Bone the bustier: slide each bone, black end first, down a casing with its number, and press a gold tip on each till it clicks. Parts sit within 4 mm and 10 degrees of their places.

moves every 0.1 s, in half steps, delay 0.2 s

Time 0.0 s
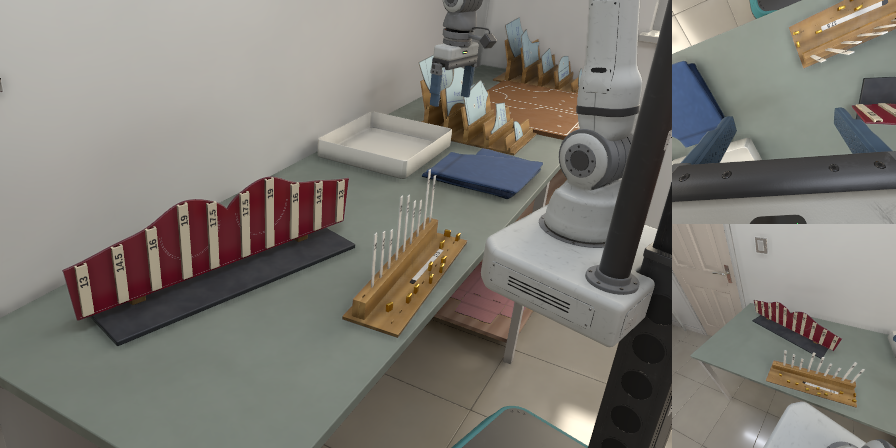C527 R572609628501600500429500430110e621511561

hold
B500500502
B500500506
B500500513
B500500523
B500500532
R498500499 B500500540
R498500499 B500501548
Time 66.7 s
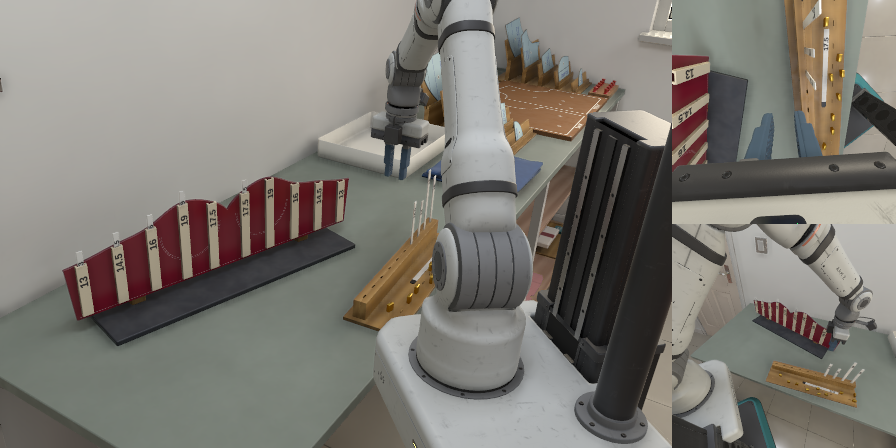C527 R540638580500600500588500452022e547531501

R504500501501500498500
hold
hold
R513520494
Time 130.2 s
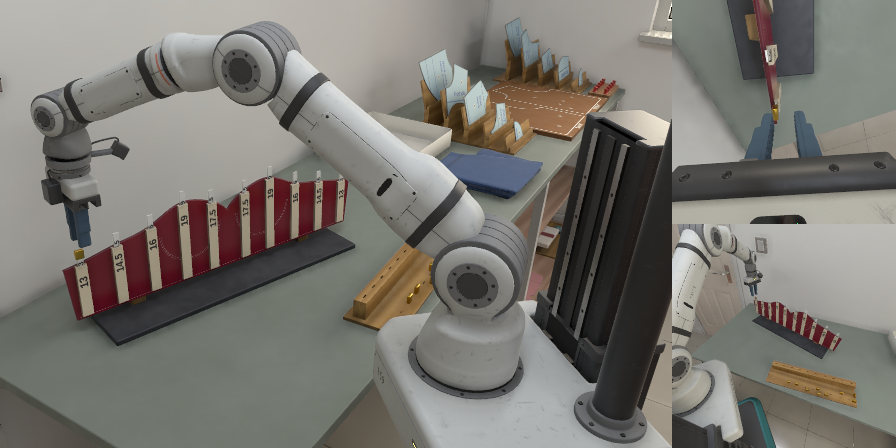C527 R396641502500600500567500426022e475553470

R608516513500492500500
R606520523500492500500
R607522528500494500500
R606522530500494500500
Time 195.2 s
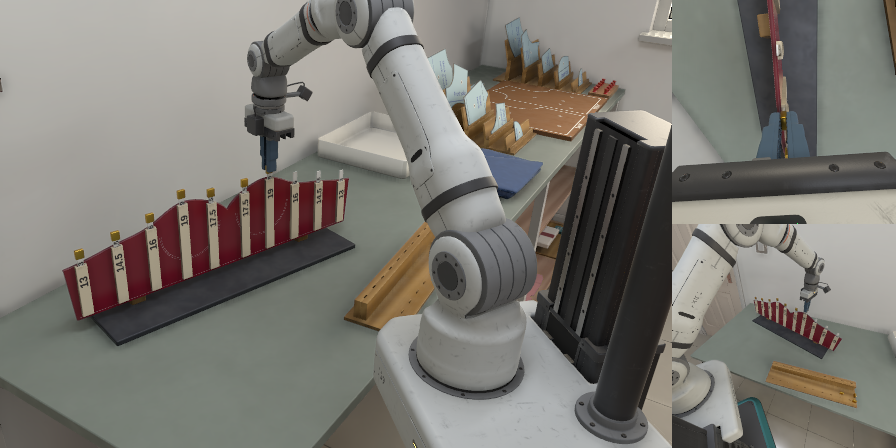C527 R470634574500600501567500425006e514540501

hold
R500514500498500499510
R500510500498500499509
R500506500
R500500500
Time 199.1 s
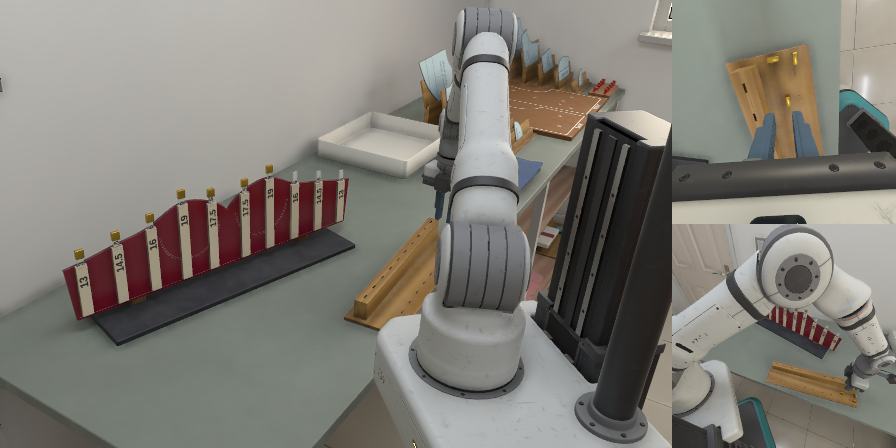C527 R570670593500600500582500443018e561553522

R506544494500492500500
R503538497
R501536498
R501536498
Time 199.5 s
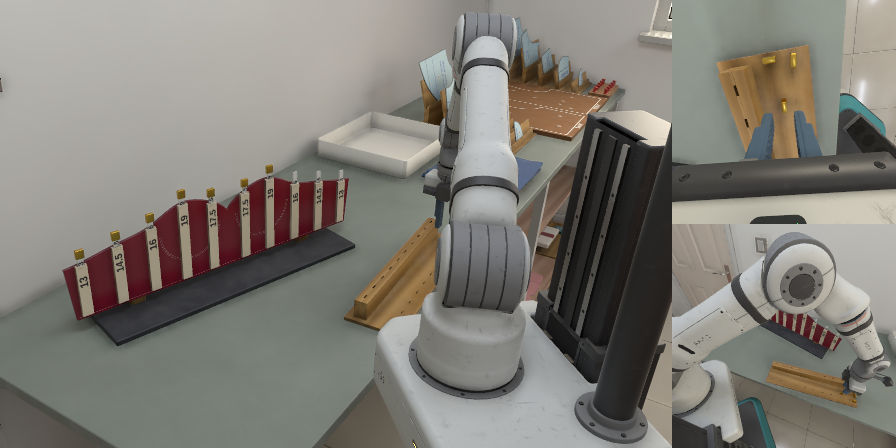C527 R571676592500600500585500447022e562556524

R500534500
R500530500
R498518499
hold
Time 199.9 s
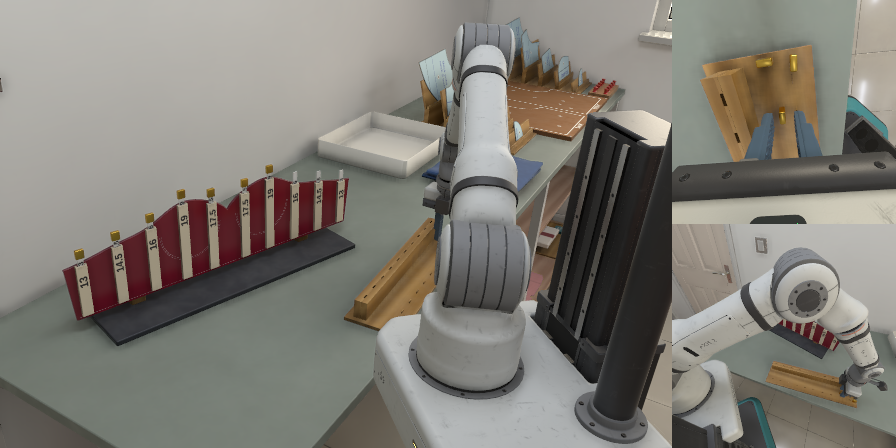C527 R571684591500600500585500447022e563560526

hold
R500500500500500500478
hold
hold
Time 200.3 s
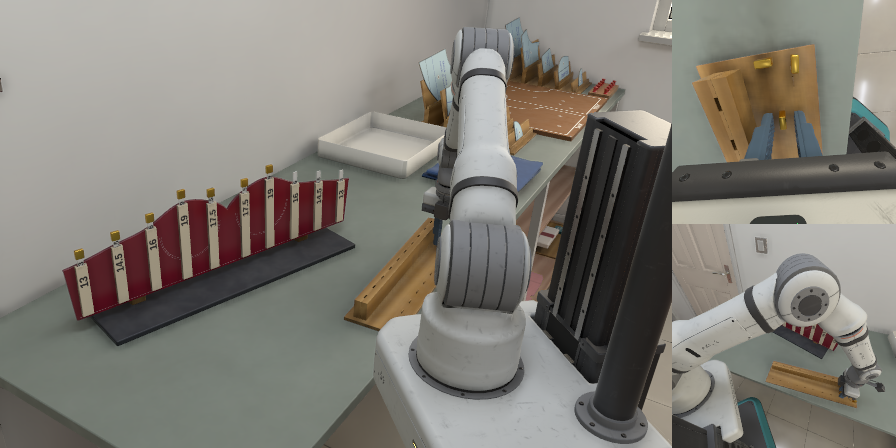C527 R571686591500600500585500447022e563562527

R500498500
hold
hold
hold
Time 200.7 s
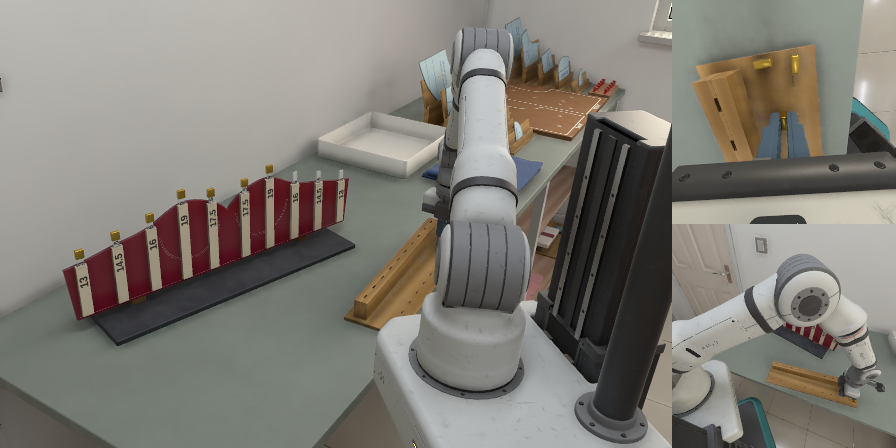C527 R571686591500600500585500447006e563562527

hold
R500474500
R498448499
R488422498500502500500
R471414492
R443422486500504500500
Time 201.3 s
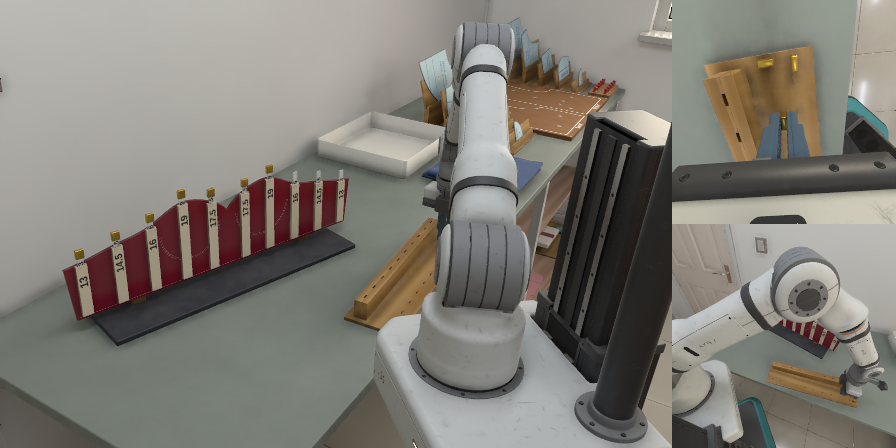C527 R571681591500600500585500447006e562558525

R420438480500508500500
R408448478500510500500
R406448477499508502500
R406448477499508502500
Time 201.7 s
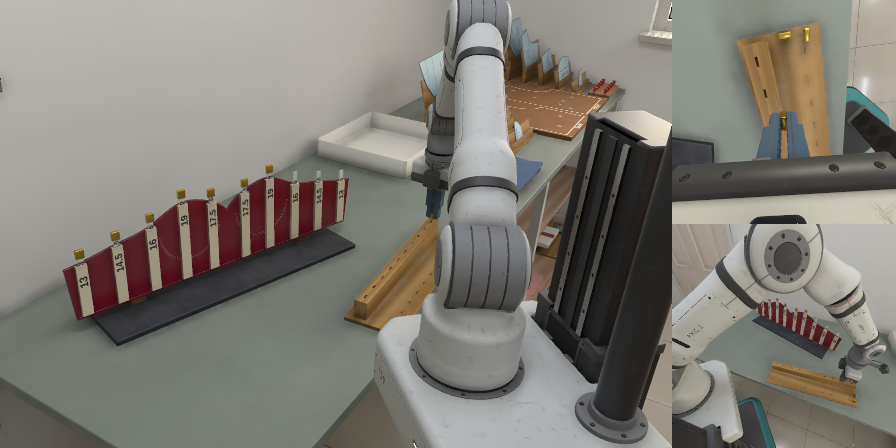C527 R560665589501600500583500444006e556547518

R406448477499508502500
R406448477498510499500
R408448478498510499500
R408448478499508502500
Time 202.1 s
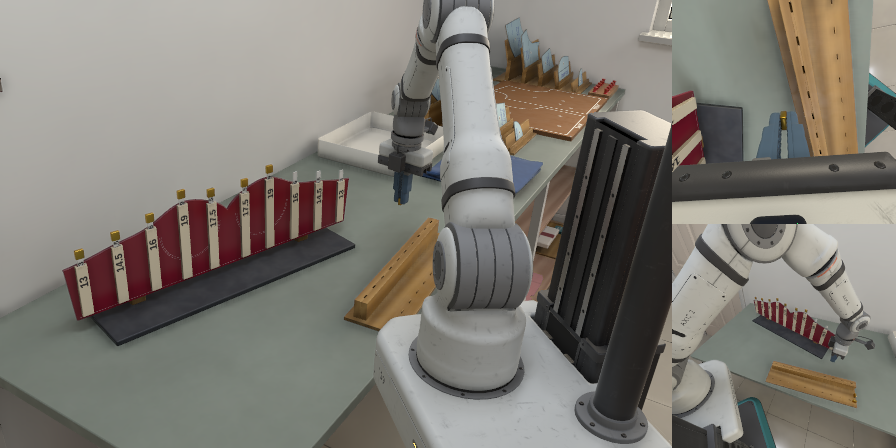C527 R540654584500600501579500439006e546539511

R408448478499508502500
R406448477500508500500
R406450479500508500500
R405450481499510502500
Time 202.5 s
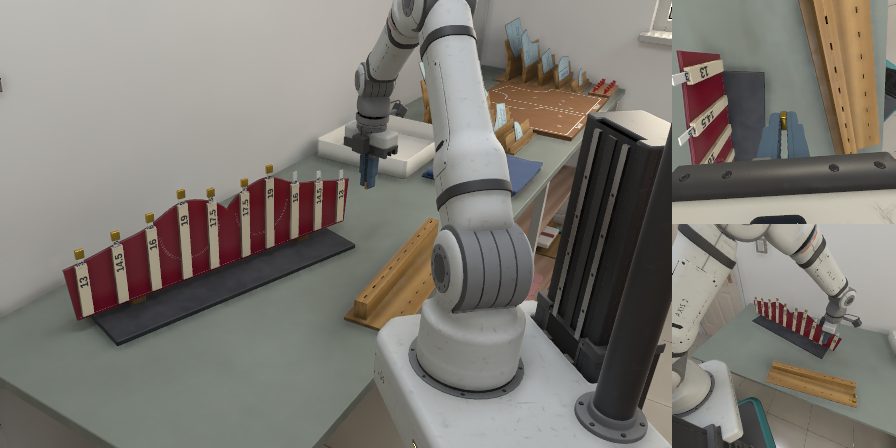C527 R521643579500600500575500434006e537534504

R406454490499510502500
R414466503500508500500
R426478518500508500500
R441490528499506502500
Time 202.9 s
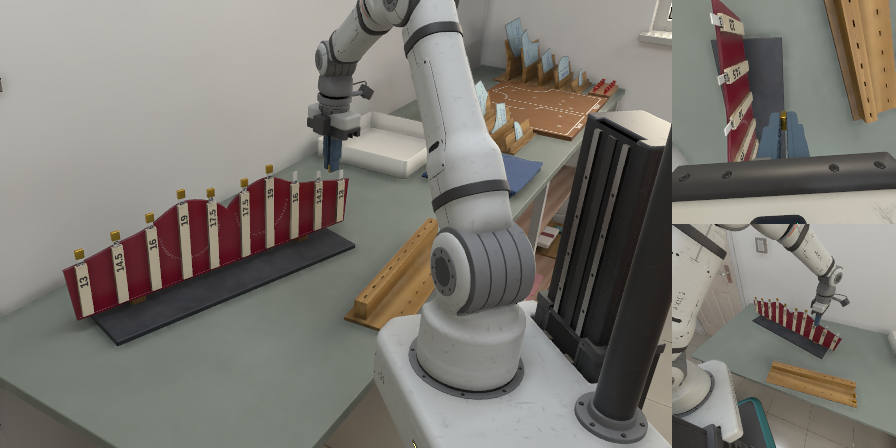C527 R501632576500600500570500429006e530532498

R458496528499504502500
R479500518
R493500508
hold
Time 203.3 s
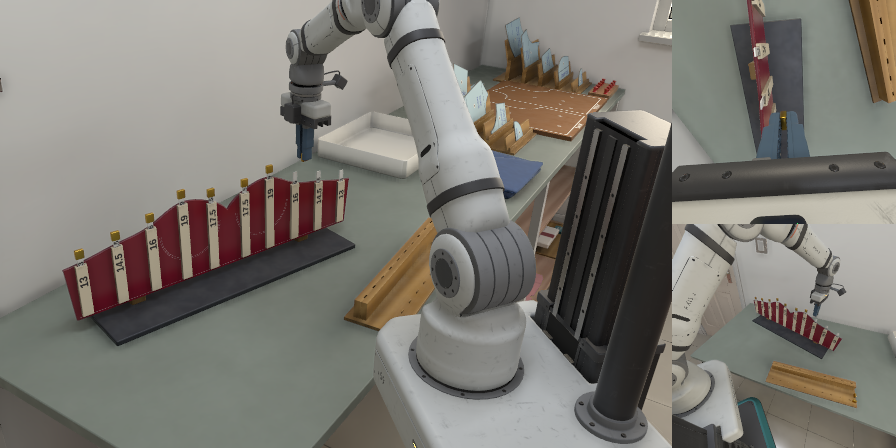C527 R488629580500600500567500426006e523537502

hold
R492510512500502500500
R482522521500504500500
R482530521500504500500
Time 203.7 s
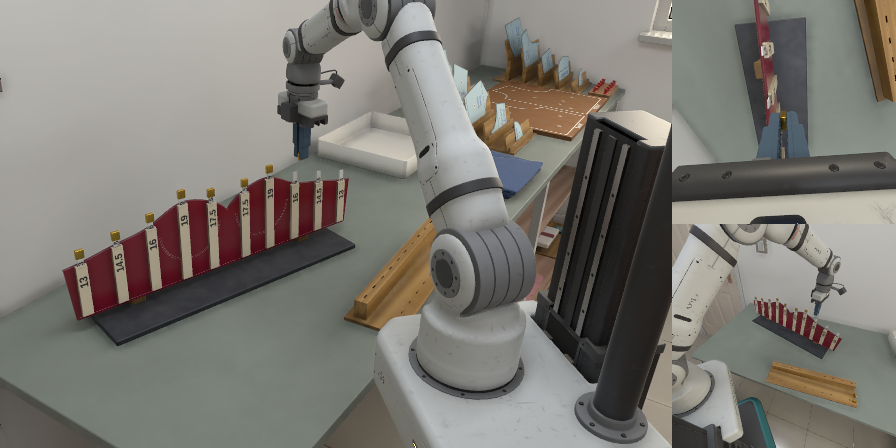C527 R487629581500600500567500425006e523538503

R486530516
R493526508
R499526502
R500522500
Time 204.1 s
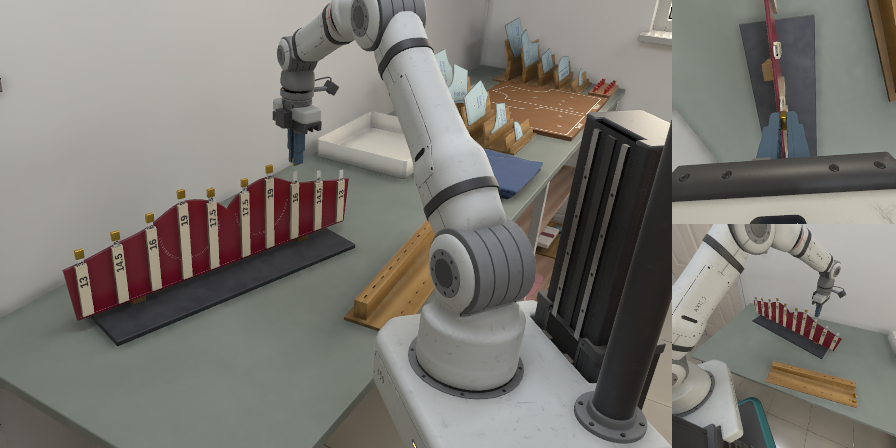C527 R483635585500600500565500424006e520543507

R500516500
R500510500
hold
hold
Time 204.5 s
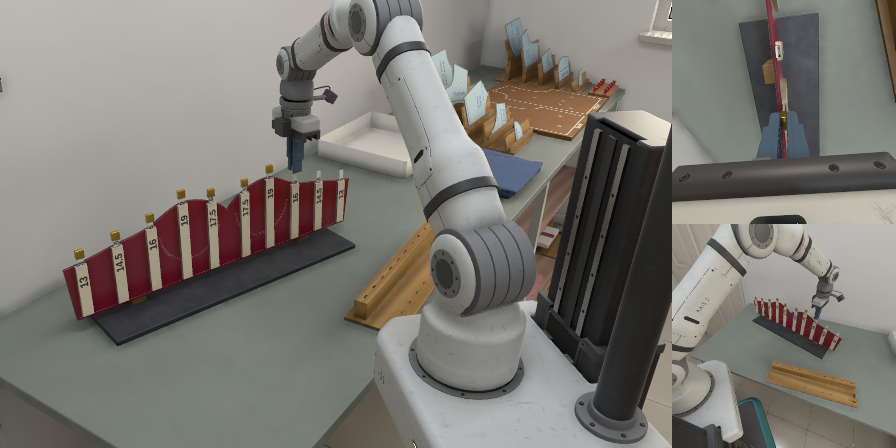C527 R483639586500600500565500424006e519545509

R500510500
R500520500500498500500
R500526500
R501526498500496500500
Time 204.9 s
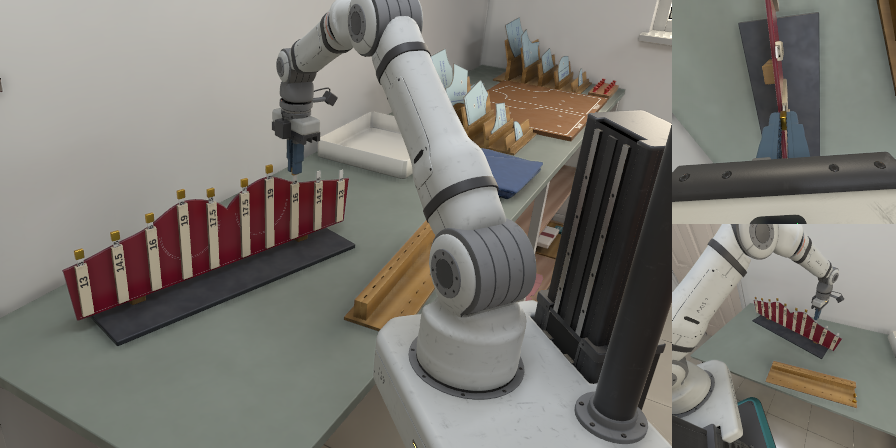C527 R483641586500600500565500424006e519545509

hold
R503518499
hold
hold
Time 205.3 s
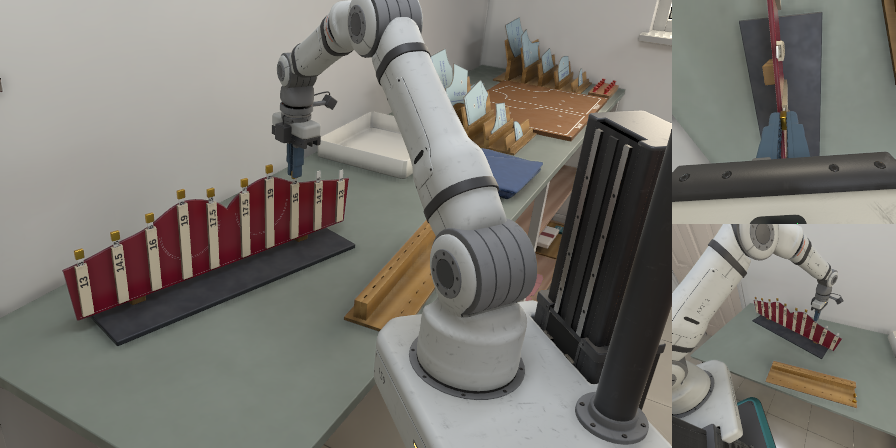C527 R483642586499600501567501425006e519545509

R500514500499500497510
R500510500499500497509
R500506500
R500500500
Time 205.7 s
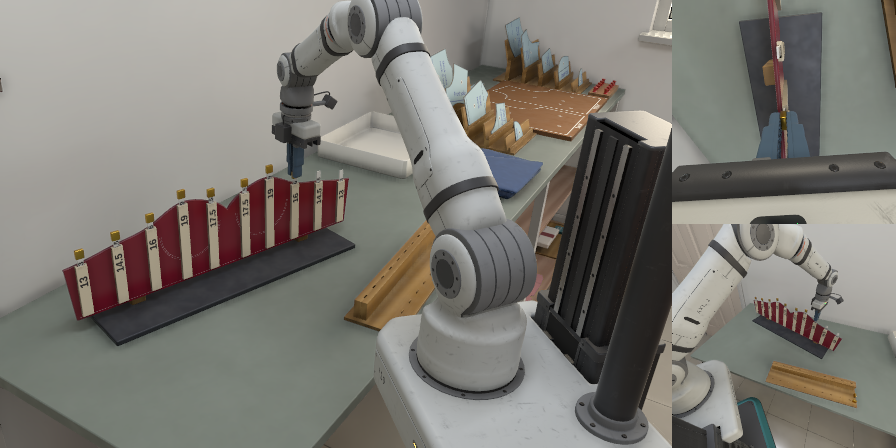C527 R483642586500600501567501425007e519546509

R501492498
hold
R500498500
R500494500500500500507
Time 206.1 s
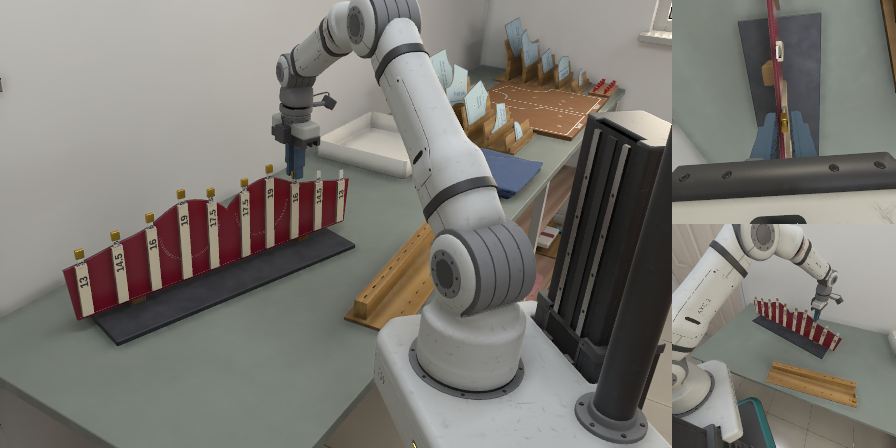C527 R483642586500600501567500425015e519546509

R500472500
R506454502500502500500
R530464506500512500500
R558490515500522500500
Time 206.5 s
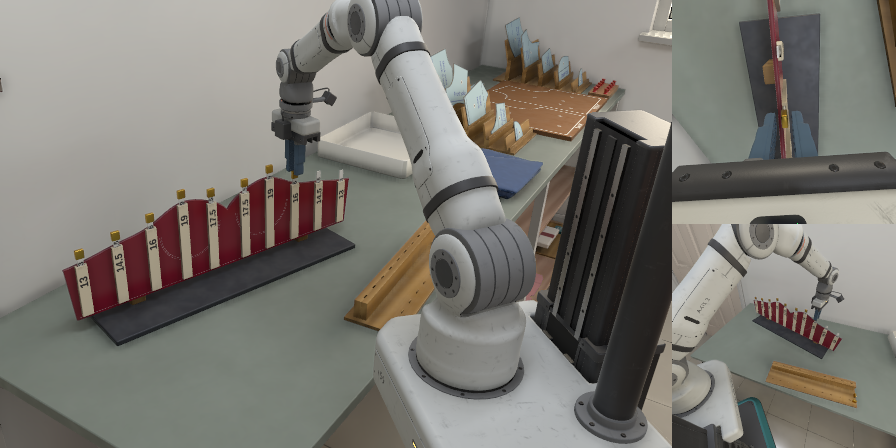C527 R483639586500600501567500425021e519545509

R582516521500530500500
R594532523498536499500
R598538523500538500500
R598540523500538500500
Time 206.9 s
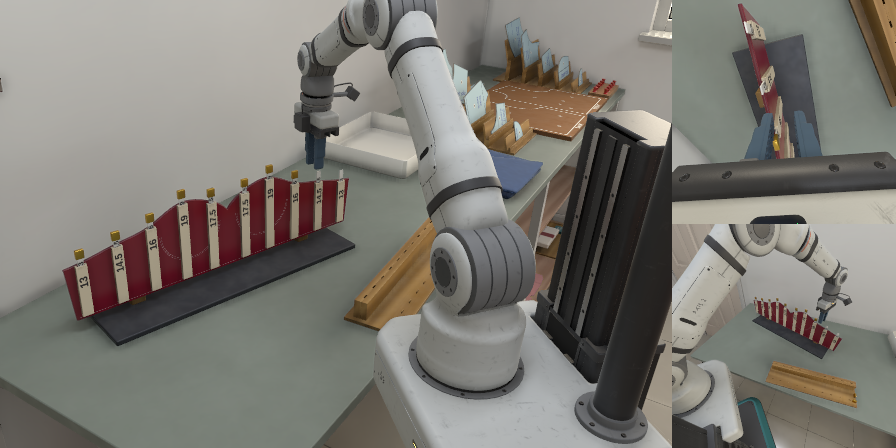C527 R496638589500600500553500415022e525542509

R598540523500538500500
R597540524500538500500
R597538524500538500500
R598538523500536500500
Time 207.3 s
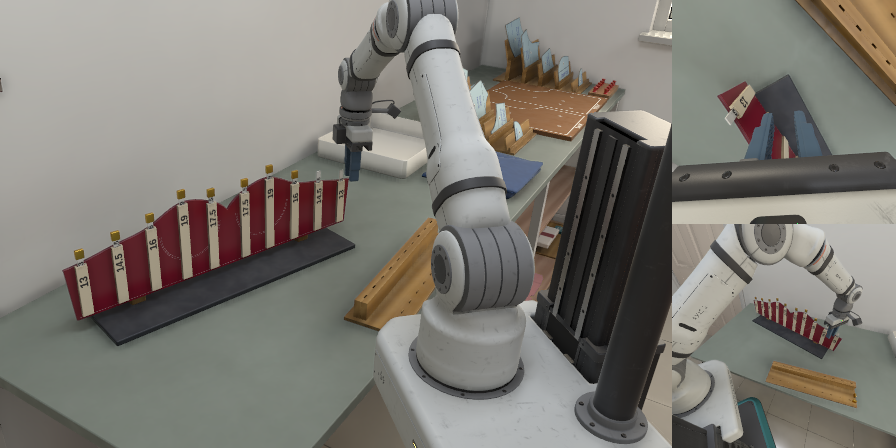C527 R517646593500600500527500404022e534544513

R597540524501536498500
R597540524501538498500
R598540523500538500500
R598538523500538500500
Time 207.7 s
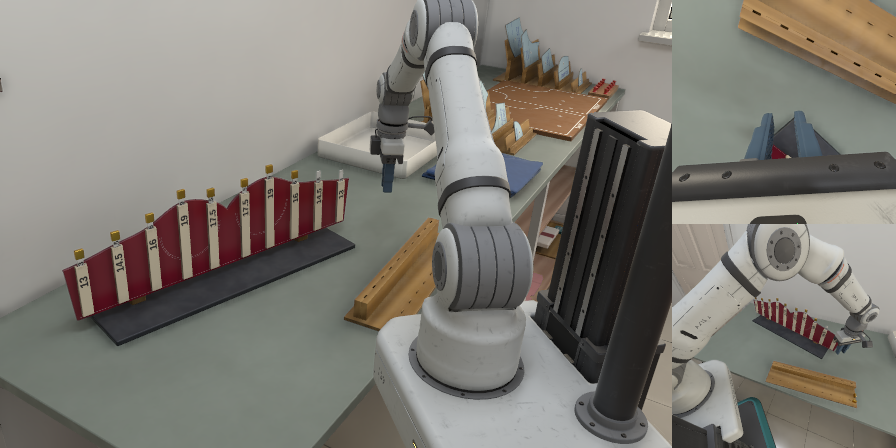C527 R538655599500600500500500400022e544548519

R597538524500538500500
R596540522500536500500
R593538520501534498500
R584532520501532498500
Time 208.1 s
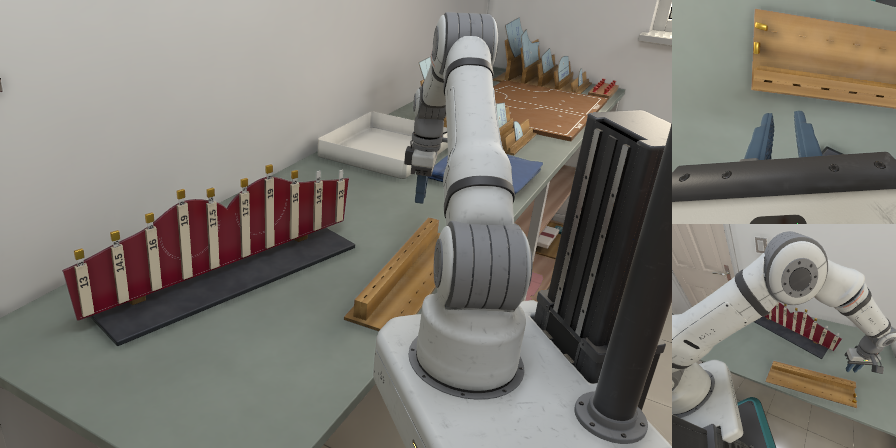C527 R559663603500600500472500404022e554555524

R560524515500524500500
R535514508500514500500
R514506503
hold
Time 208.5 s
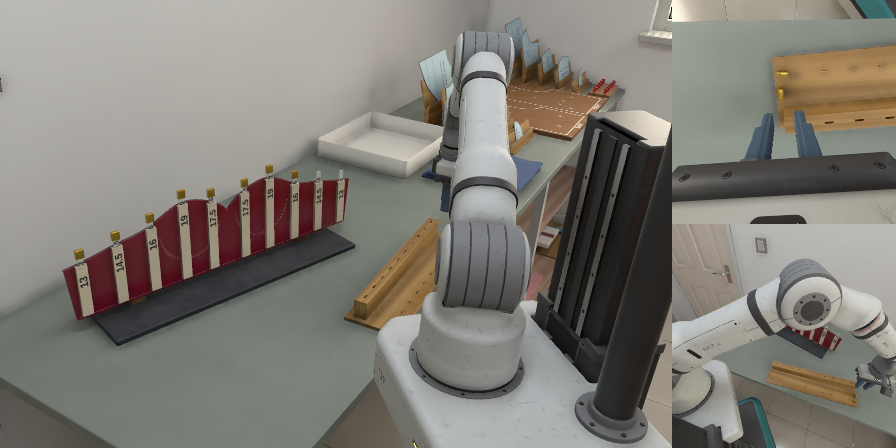C527 R574669607500600500453499412022e563563528

hold
hold
R503520499500494500500
R504540495500488500500
R504548495500488500500
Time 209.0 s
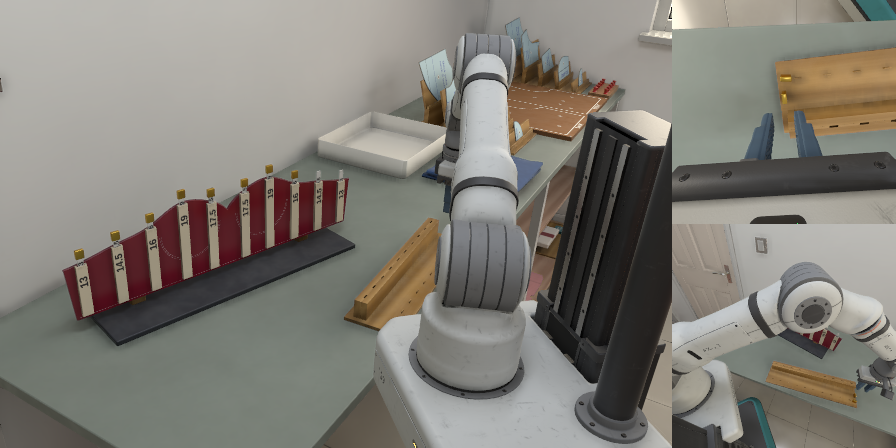C527 R575670607500600500452500412022e564564528

R503542497500492500500
R503536499502496501500
R501532498
R501530498
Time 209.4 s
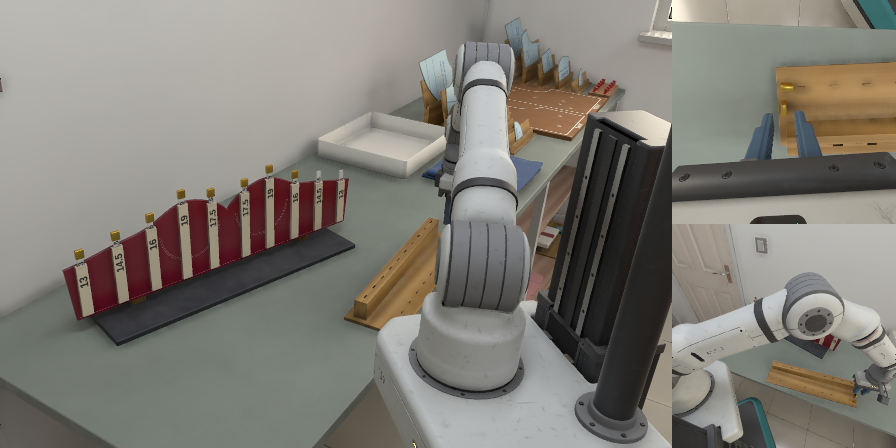C527 R576679606500600500458500409022e565569531

R500528500
R500518500
hold
hold
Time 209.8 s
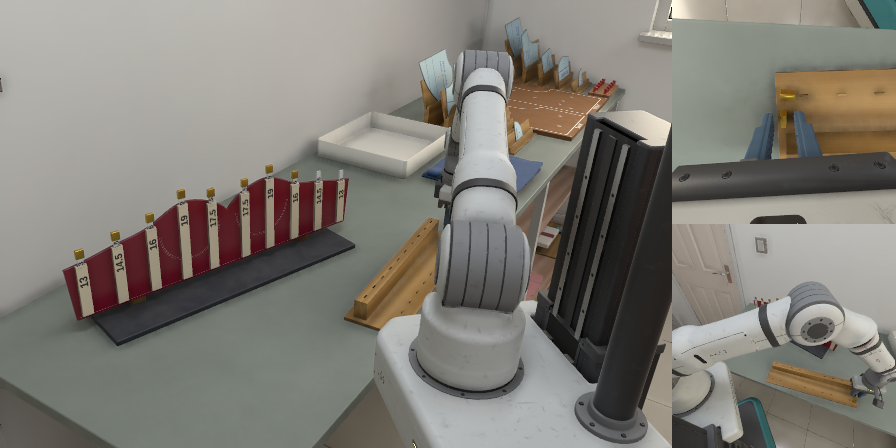C527 R576685606500600500459500409022e565572532

R500498500501500498478
hold
hold
hold
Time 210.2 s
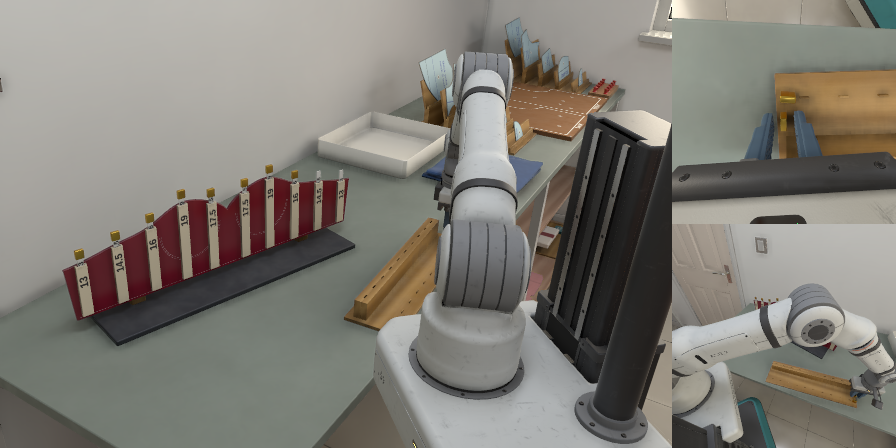C527 R576686606500600500459500409022e565573532

hold
hold
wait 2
R497472501
R496442501500498500500
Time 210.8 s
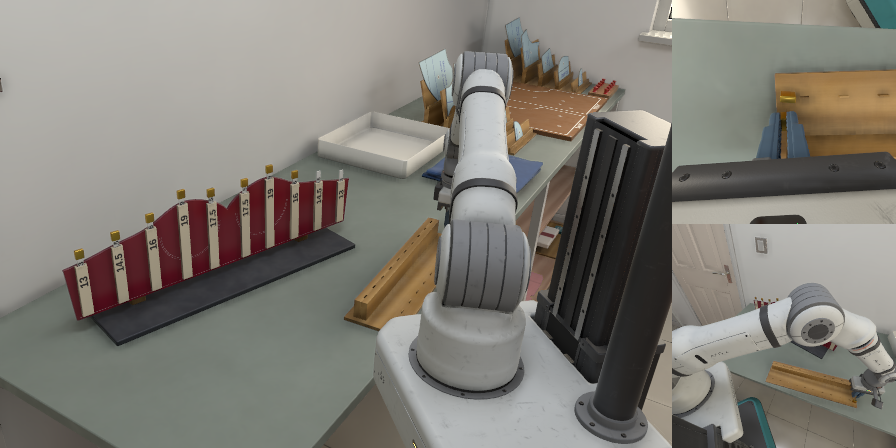C527 R576686606500600501459501409006e565573532

R481418493500492500500
R462414486497486501500
R437422481498474499500
R418436475500464500500
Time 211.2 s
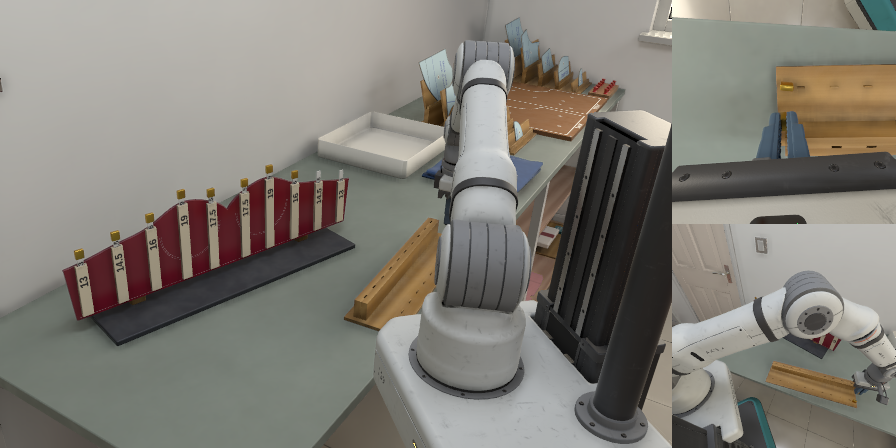C527 R575676606500600501461501408006e564566529

R408444471500460500500
R406446471500462500500
R406448471498462499500
R407446469497460501500
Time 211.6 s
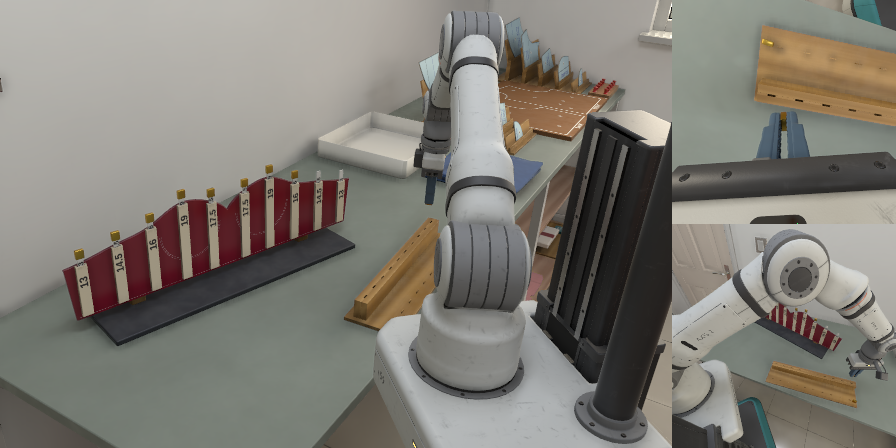C527 R559661601500600501484501401006e555553523

R407446469499460502500
R406446471500460500500
R405448470500460500500
R406448473500460500500
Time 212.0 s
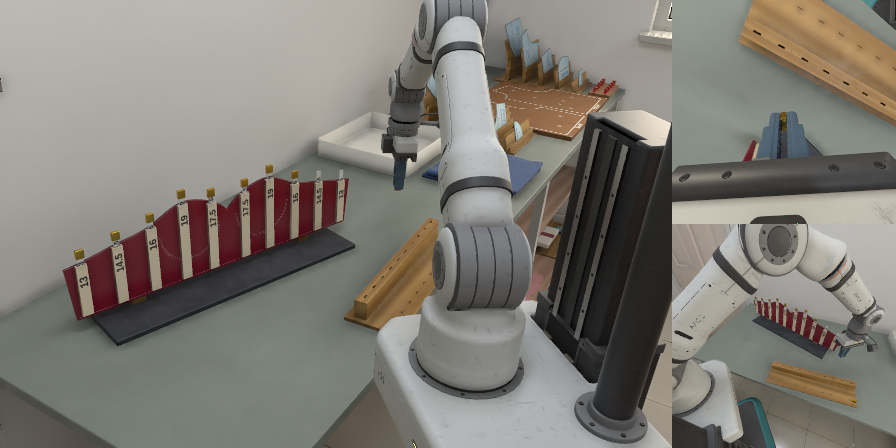C527 R539650595500600500513500401006e546544515

R409450476499462502500
R411454481499462502500
R416464497500462500500
R424476511500464500500
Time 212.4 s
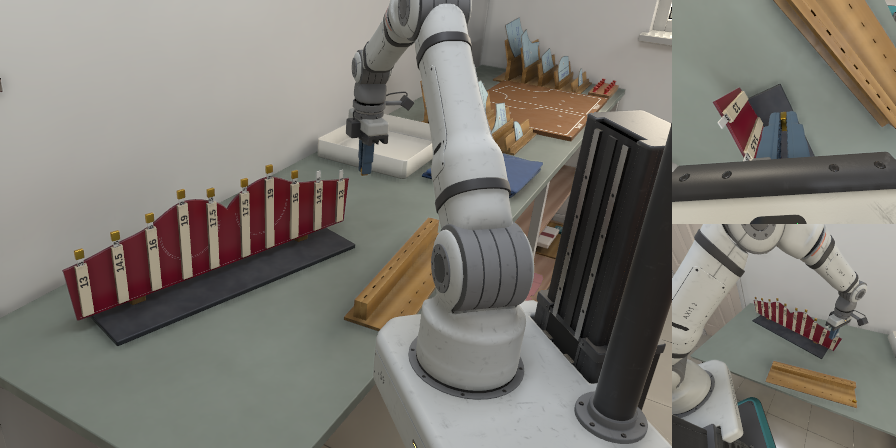C527 R519639589500600500541500409006e537538508

R438488525500472500500
R453496530500478500500
R474500520
R491500507499496502500
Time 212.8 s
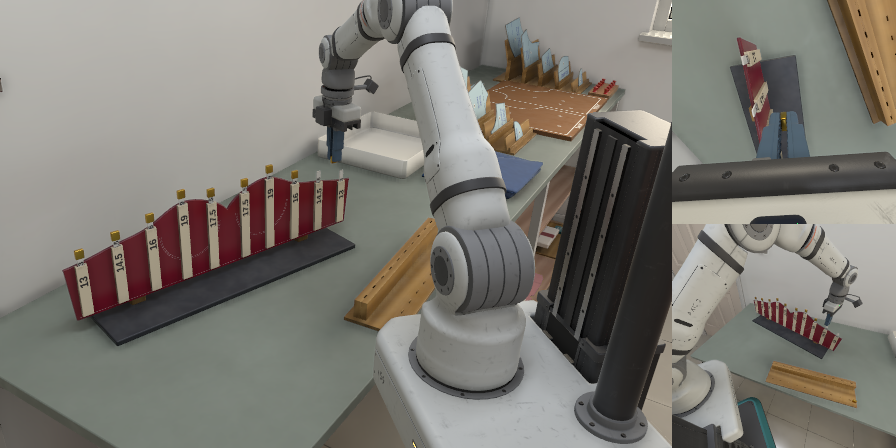C527 R503633590501600500562500422006e530540509

hold
hold
R492512512500504500500
R482522521500506500500
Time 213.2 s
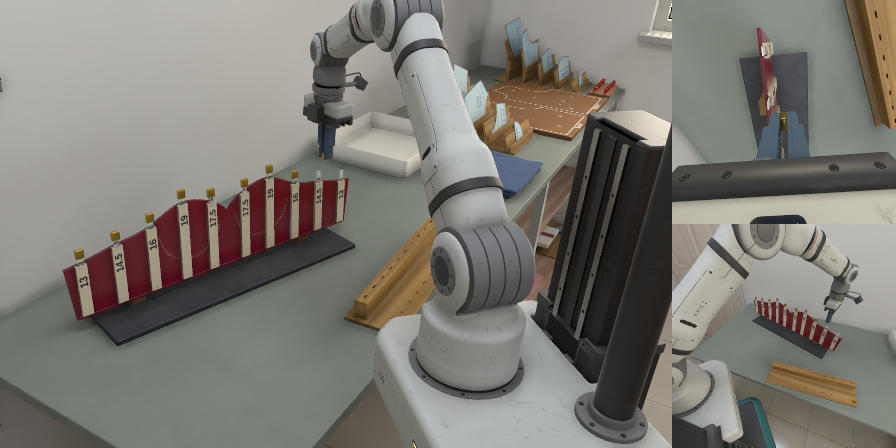C527 R500633593500600500567500426006e528543511

R481530523500506500500
R486530514
R494526506
R497524501
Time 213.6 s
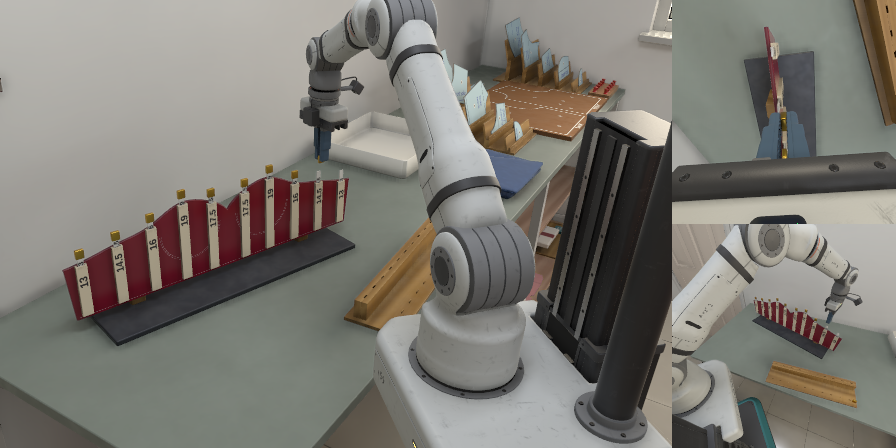C527 R497637597500600500564500423006e526548514

R500522500
R500518500
R500510500
hold
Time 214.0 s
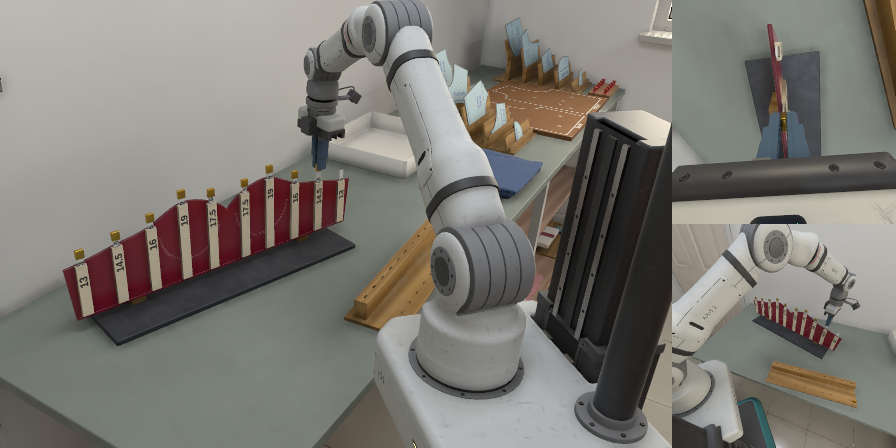C527 R496642597500600500564500423006e525550516

hold
hold
R500510500
R500518500501496498500
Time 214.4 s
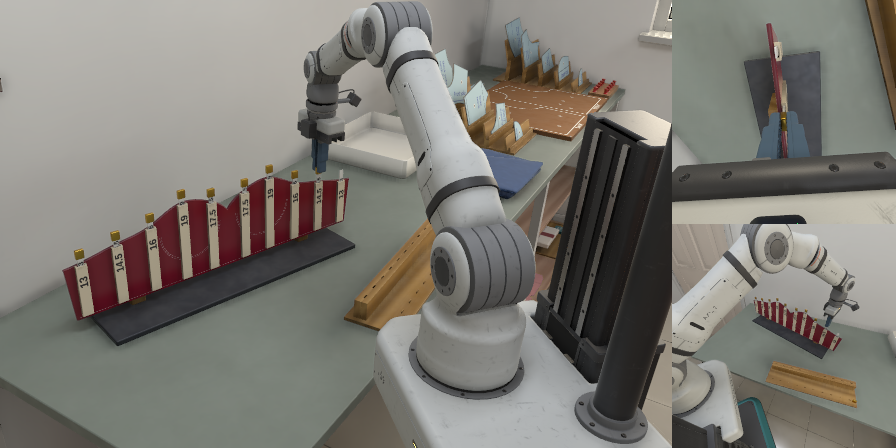C527 R496644597500600500564500423006e525551516

R500524500
R500526500500496500500
R500520500
R501520498498498499500
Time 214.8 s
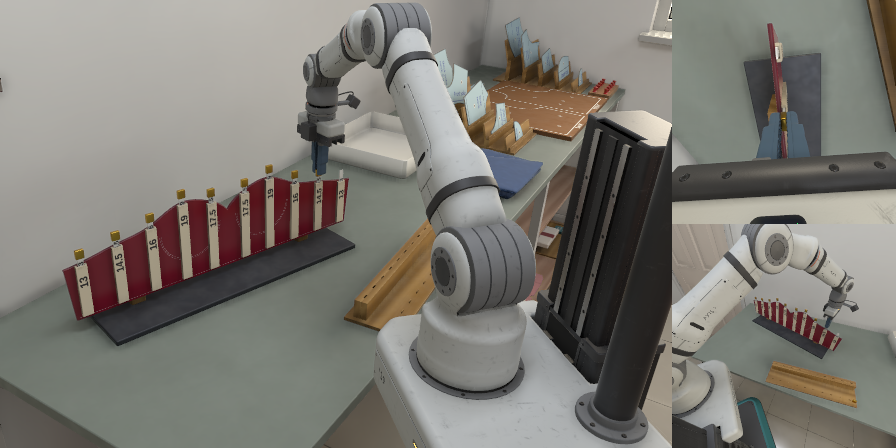C527 R496646597500600501565500424006e525552517

hold
hold
R500514500498500499510
R500510500498500499509
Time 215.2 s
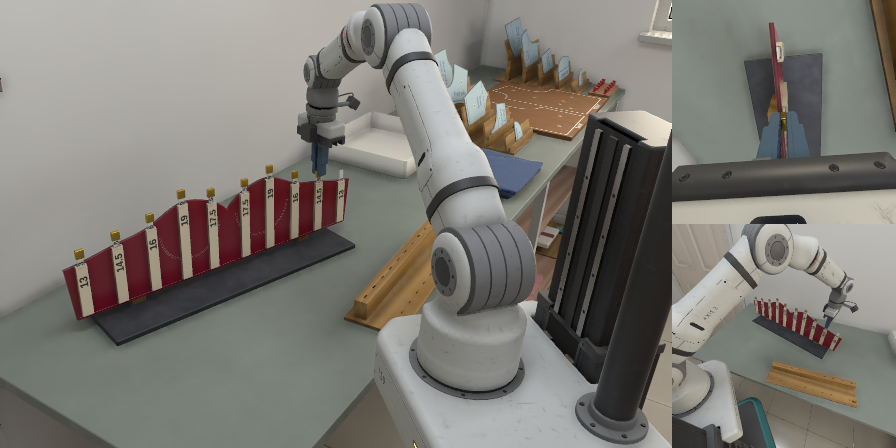C527 R496646597500600501566501425006e525552517

R500506500
R500502500
hold
R500494500
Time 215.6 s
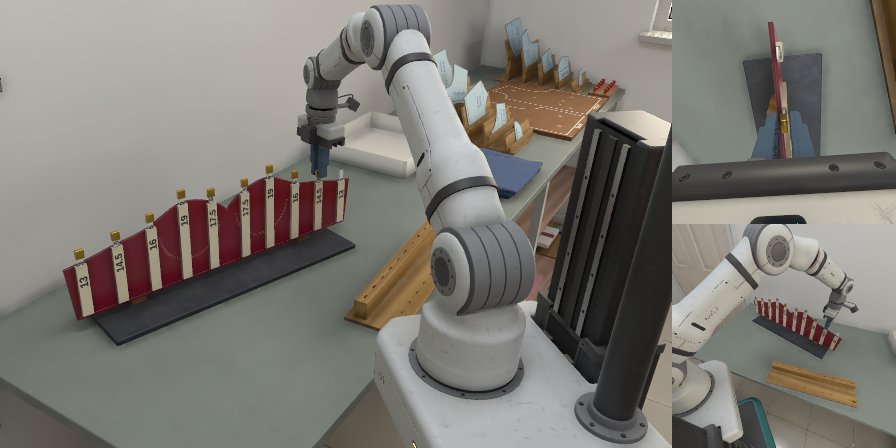C527 R496647598500600500566500425015e525552517

hold
R500492500500500500507
R501474498
R506456500
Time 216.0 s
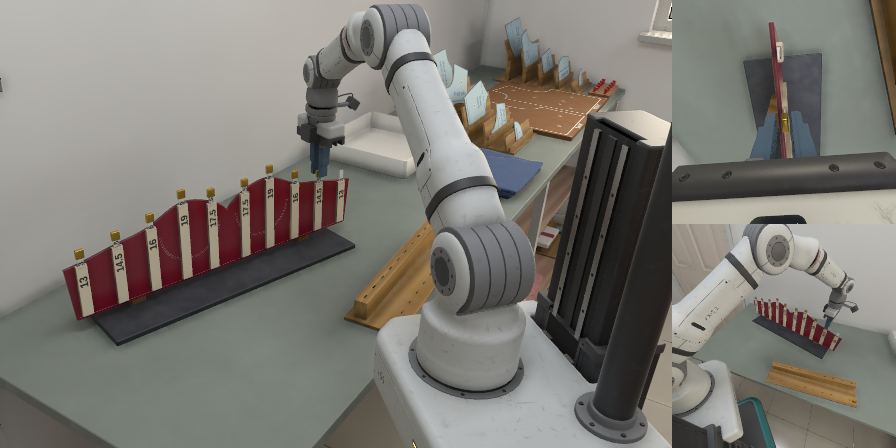C527 R496646598500600500566500425015e525552517

R535466502500496500500
R568492505500494500500
R591518507500492500500
R597532507500492500500
